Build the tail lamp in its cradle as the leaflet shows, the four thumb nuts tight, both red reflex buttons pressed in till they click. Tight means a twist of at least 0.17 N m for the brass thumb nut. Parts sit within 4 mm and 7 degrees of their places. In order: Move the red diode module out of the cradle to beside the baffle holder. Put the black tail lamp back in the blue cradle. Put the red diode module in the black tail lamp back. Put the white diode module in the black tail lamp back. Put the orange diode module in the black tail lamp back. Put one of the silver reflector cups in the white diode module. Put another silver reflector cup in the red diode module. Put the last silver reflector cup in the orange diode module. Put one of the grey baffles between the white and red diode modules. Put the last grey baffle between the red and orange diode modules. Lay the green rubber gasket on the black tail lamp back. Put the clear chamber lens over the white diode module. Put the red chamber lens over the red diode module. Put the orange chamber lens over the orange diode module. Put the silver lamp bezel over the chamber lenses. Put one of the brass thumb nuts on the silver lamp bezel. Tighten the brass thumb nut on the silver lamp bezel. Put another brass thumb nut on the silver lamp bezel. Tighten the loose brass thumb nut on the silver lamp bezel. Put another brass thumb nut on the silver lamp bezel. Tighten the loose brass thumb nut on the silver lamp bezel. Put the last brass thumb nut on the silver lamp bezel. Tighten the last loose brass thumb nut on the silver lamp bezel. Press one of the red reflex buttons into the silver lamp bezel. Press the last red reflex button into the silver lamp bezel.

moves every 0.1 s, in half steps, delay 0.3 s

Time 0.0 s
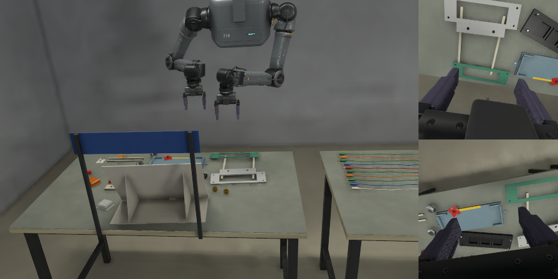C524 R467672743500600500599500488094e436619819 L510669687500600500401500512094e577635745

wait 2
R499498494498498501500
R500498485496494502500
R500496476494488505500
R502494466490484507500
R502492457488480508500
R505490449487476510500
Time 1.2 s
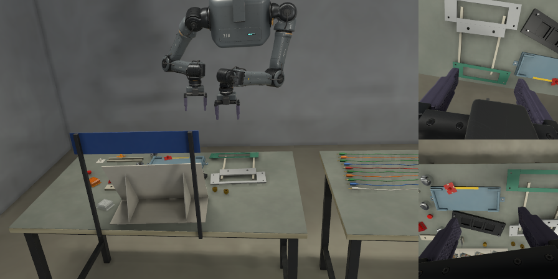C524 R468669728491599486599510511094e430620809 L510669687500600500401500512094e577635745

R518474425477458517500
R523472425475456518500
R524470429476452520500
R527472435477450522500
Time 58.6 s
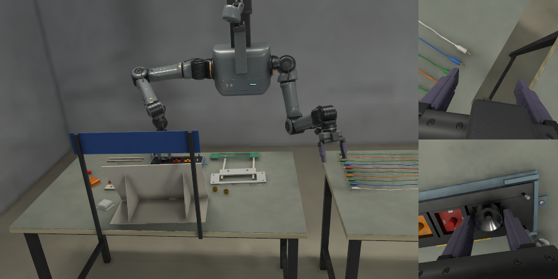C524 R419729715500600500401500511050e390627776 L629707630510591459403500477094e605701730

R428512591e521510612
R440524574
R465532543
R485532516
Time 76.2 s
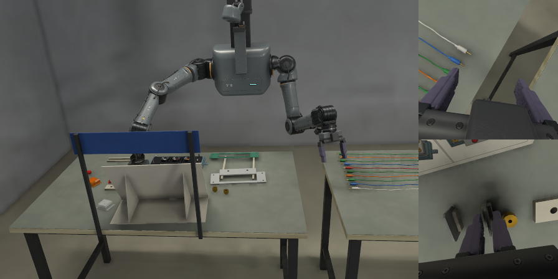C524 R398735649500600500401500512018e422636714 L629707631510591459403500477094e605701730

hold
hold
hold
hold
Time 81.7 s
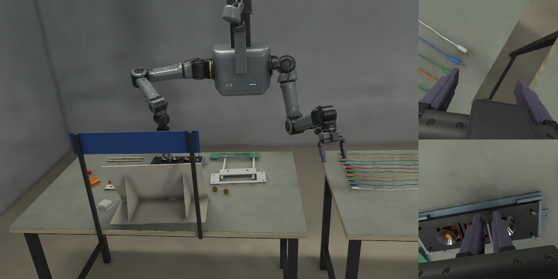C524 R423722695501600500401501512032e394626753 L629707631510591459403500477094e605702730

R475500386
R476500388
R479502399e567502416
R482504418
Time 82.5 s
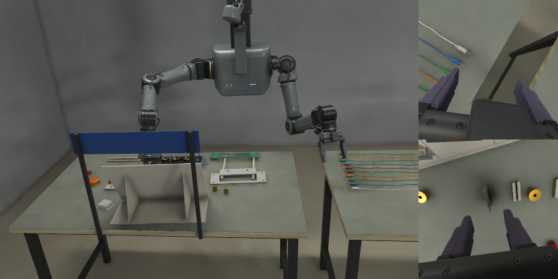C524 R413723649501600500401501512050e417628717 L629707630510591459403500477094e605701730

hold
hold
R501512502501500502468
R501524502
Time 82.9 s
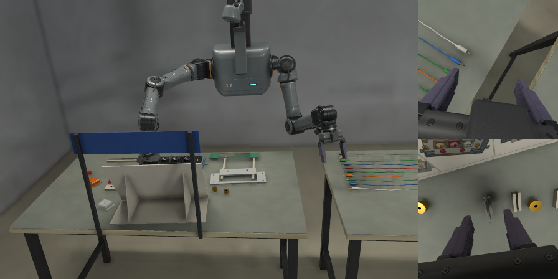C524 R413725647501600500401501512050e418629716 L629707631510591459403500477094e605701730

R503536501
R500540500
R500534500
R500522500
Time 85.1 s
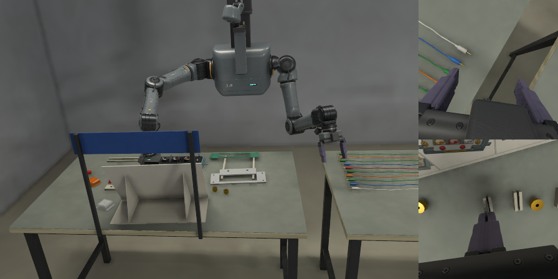C524 R414722650500600500401500512002e413626721 L629707630510591459403500477094e605701730

R552502611
R551502609
R553502608
R553504610
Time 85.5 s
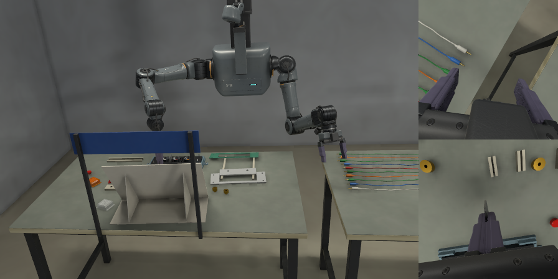C524 R424716671499600500401499512002e400621738 L629707631510591459403500477094e605702730

R552504611e479502554
R549506605
R540528581
R526550556
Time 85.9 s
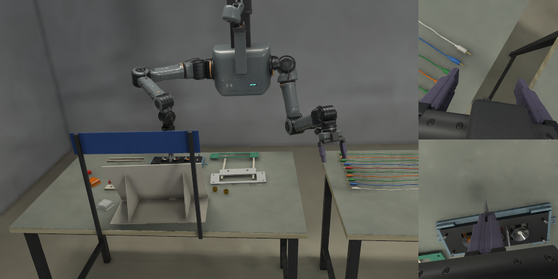C524 R436716695499600500401499512002e394622751 L629707631510591459403500477094e605701730

R514548529
R504534509
R500518500
hold
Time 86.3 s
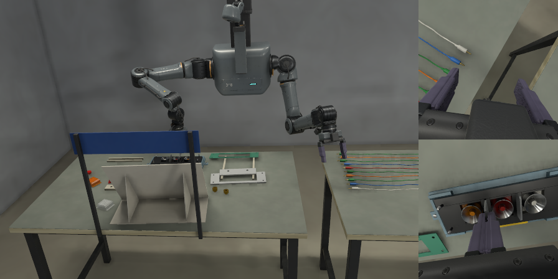C524 R444723711500600501401500512002e393626755 L629707631510591459403500477094e605701730

hold
hold
R500502500
R500506500
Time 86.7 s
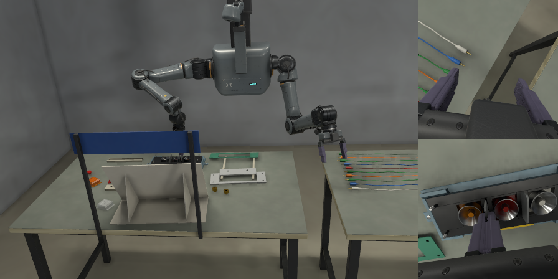C524 R444726712500600500401500512002e393627755 L629707631510591459403500477094e605701730

R500508500
R500508500
R500510500
R500510500
R500510500
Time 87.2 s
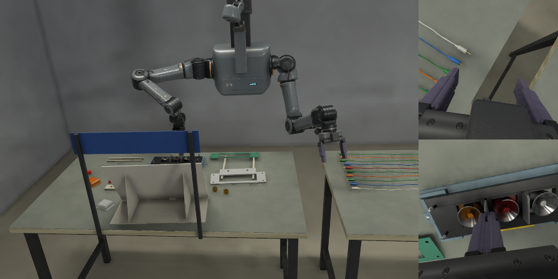C524 R444728712500600500401500512002e394627754 L629707631510591459403500477094e605701730

R500510500
R500510500
R500510500
R500506500500500500514
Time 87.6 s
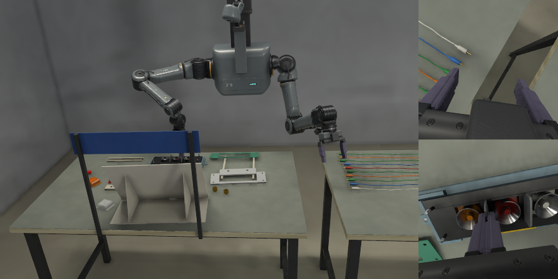C524 R444730712500600500401500512002e394628753 L629707631510591459403500477094e605701730

R500502500500500500509
R500500500
hold
hold
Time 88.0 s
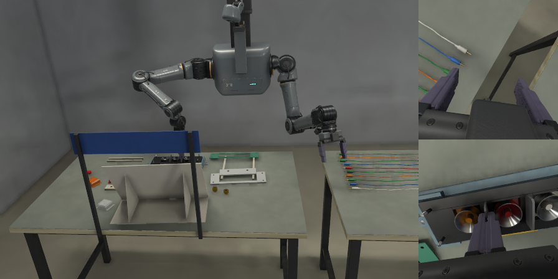C524 R444731712500600500401500512002e394629753 L629707631510591459403500477094e605701730

hold
hold
hold
R500484500
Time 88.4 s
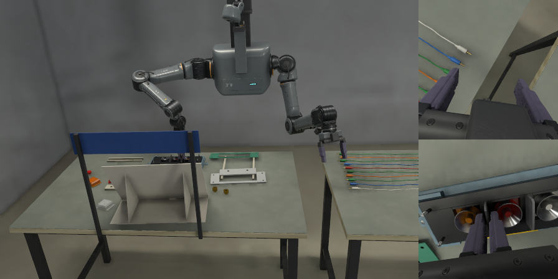C524 R444731712500600500401500512011e394629753 L629707631510591459403500477094e605701730

R503468501500504500540
R516458501498520501540
R532460503496540500540
R548476504496560500540
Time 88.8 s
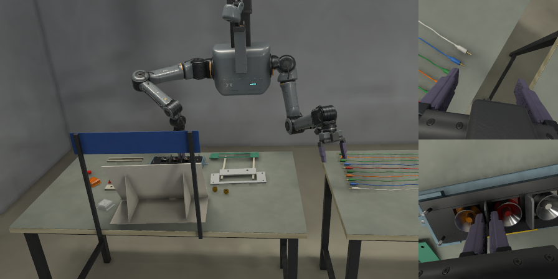C524 R444729712500600500401500513011e394628754 L629707631510591459403500477094e605701730

R557492504495572498540
R560500505493576499540e517504450
R560500505492578497540e523502445
R560500505493578494533
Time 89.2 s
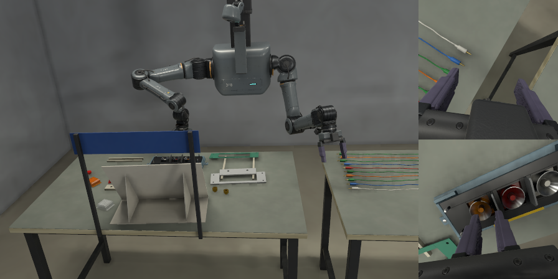C524 R452722712499600497412501547039e395627749 L629707631510591459403500477094e605701730

R561500507493578494500
R562500506493578494500e545498426
R562500504492578493500e549490424
R555498505494572492500e552486432
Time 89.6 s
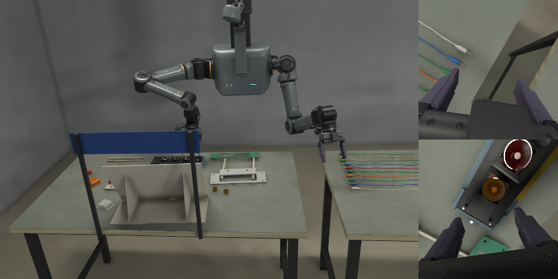C524 R465722713499600492453507588094e402629736 L629707631510591459403500477094e605701730

R549500506494564492500e556484436
R535500504495546494500e541490456
R521500503498528496500
R510500502499514498500
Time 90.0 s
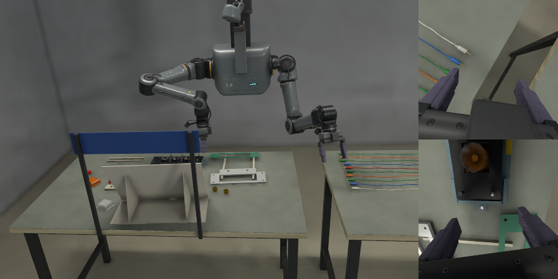C524 R478722715498599487508513599094e413626720 L629707631510591459403500477094e605701730

hold
hold
B499500501
B490501509
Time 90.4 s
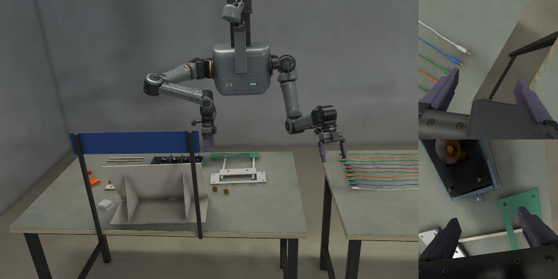C524 R483722715498599485527515595094e417626717 L629707631510591459403500477094e605701730

B476503523
B463504536
R505502511 B457504541
B461504536
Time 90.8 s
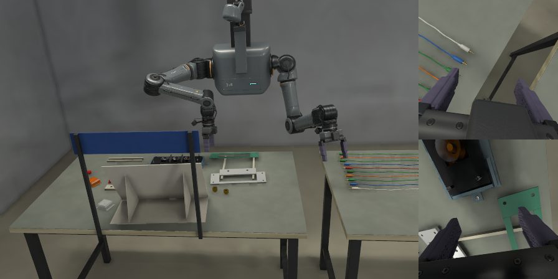C524 R485722717498599485524515596094e420626718 L635707637511591459404500474094e607701737

B474503524
hold
hold
hold
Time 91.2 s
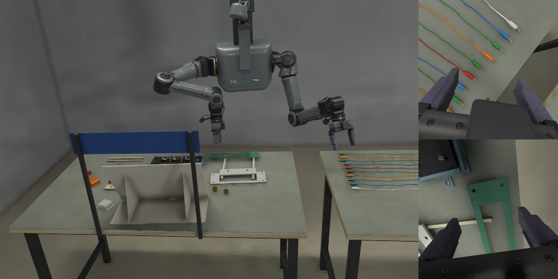C524 R496722730500599486513514598094e431626722 L654707667515591461407500464094e615701761

hold
hold
hold
hold
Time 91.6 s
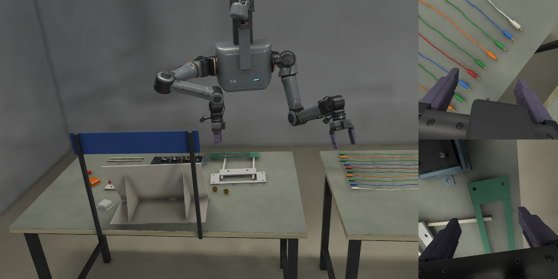C524 R496722728500599485513515598094e431626721 L653707665515591461407500464094e615701760

hold
hold
R500510500
R499522498
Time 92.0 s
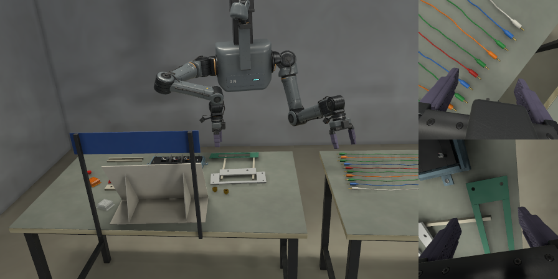C524 R496722729500599485513515598094e431626721 L653707665515591461407500464094e615701760

R501542497
R501558497502500499500
R501560497
R500550496
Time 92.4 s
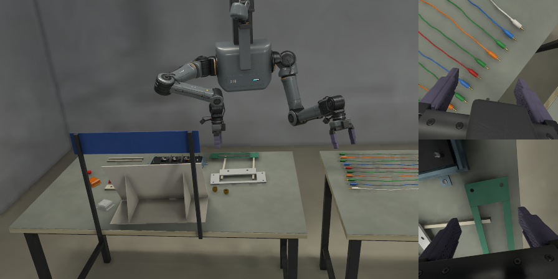C524 R496727728500599485513515598094e431630722 L653707665515591461407500463094e615701760

R500536496499500498500
R501522497
hold
R500502500
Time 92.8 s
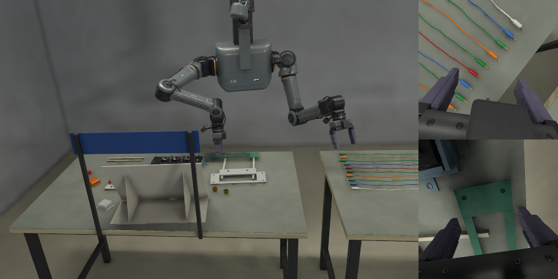C524 R496739727501599486513514598094e430637723 L653707665515591461407500463094e615701760

R500500500500500500482
hold
hold
hold
hold
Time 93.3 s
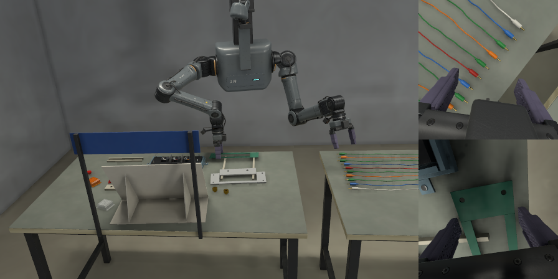C524 R496740727501599486513514598094e430638723 L653707665515591461407500463094e615701760

hold
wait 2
R500486500
R498466501e498474496
R490440498e489454501
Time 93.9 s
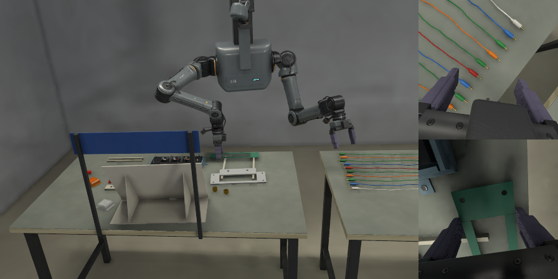C524 R496740727501599486513514598086e430638723 L653707665515591461407500463094e615701760

R475422494502500499500e469442519
R438436489504500500500e427448556 Le500500500
R400460485505500502500
R382482484507500501500
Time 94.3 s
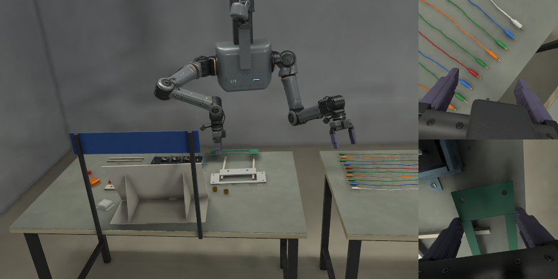C524 R495730727501599486513514598086e426629725 L653707665515591461407500463094e615702760

R378498484
R378502480504500500500
R379500482507498501500
R378500480505498502500
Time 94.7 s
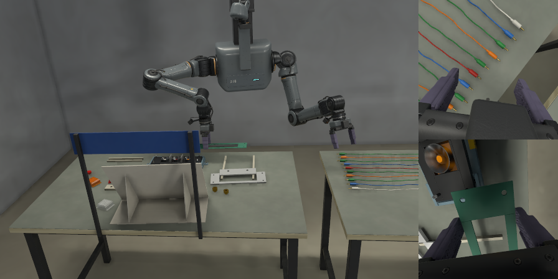C524 R473722724501600491513509599086e405625751 L653707665515591461407500464094e615701760

R378500480505500502500
R376500481505500502500
R381500481504500500500
R390502483504500500500
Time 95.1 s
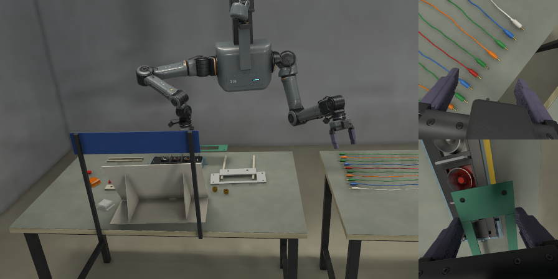C524 R445722720500600495512505599086e397626773 L653707665515591461407500464094e615701760

R406504484505500502500
R442516489
R478524495
R496518500
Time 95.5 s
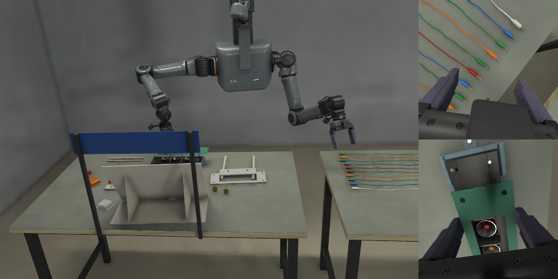C524 R420723716501600499512501599086e395626780 L653707665515591461407500464094e615701760

hold
hold
hold
R502500499
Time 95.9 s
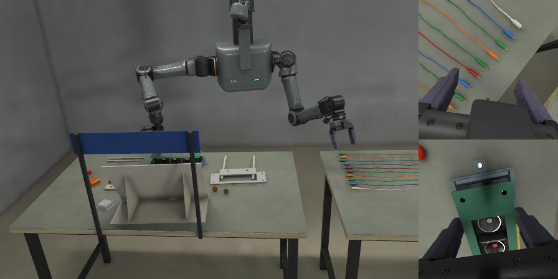C524 R415726715500600500512500599086e396626779 L653707665515591461407500463094e615701760

R502504499499498498500
R502508499
R500508500
R502506499
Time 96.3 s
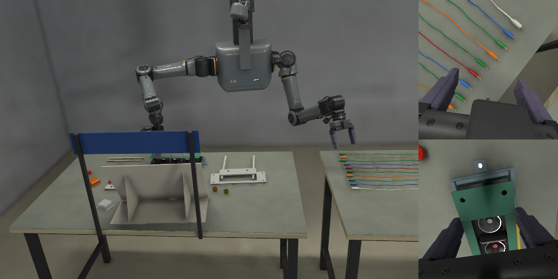C524 R415726715500600500512500599086e396626779 L653707665515591461407500463094e615701760

R502508499
R500508500
R500506500
R500506500
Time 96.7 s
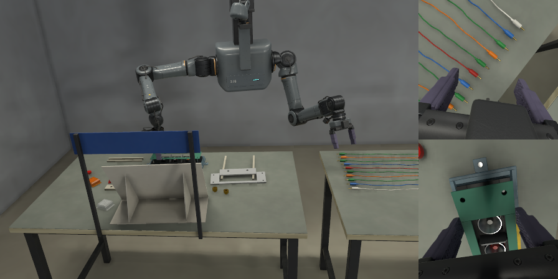C524 R415728715500600500511500599086e396627778 L653707665515591461407500463094e615701760

R500504500500498500500
R500506500
R500508500500500500500
R500508500
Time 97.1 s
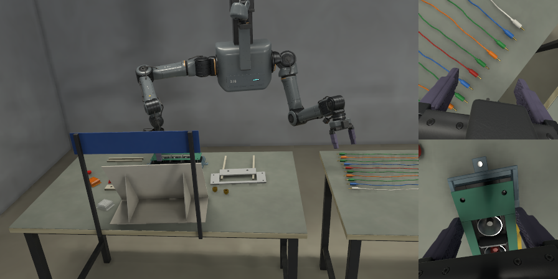C524 R415730715501600500511500599086e396627778 L653707665515591461407500463094e615701760

R500508500
R500508500
R500508500
R500508500500502500500
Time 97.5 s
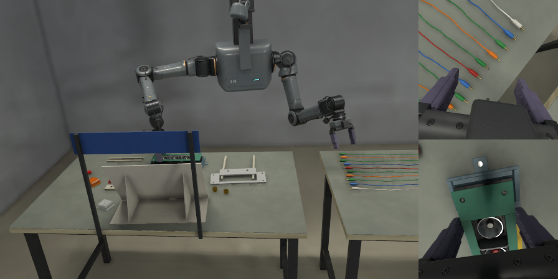C524 R415731715500600500510500599086e396627777 L653707665515591461407500463094e615701760

R500508500
R500508500
R500508500
R500506500
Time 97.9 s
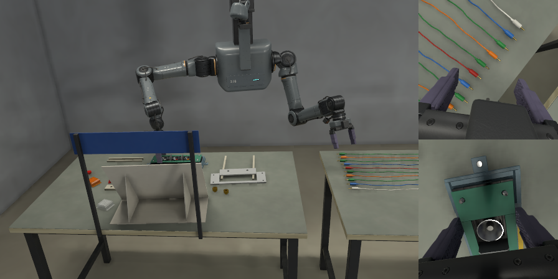C524 R415733715500600500511500599086e396627776 L653707665515591461407500463094e615701760

hold
hold
R500500500500500500514
hold
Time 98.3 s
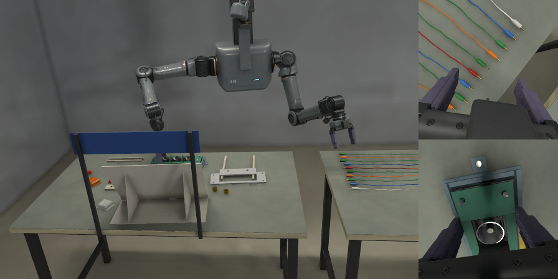C524 R415735715500600500511500599086e396627775 L653707665515591461407500463094e615701760

hold
hold
hold
hold
R500494500
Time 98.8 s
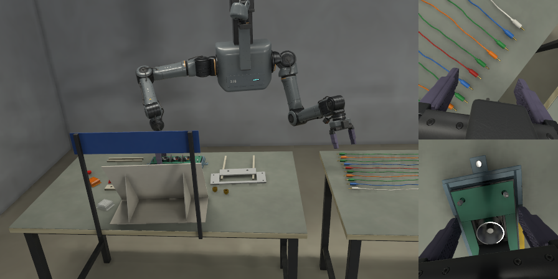C524 R415735715500600500511500599094e396627775 L653707665515591461407500463094e615701760

R500480500
R490460502500506500500
R473438504498516501500
R445444510495534504482
R415472517493556508500
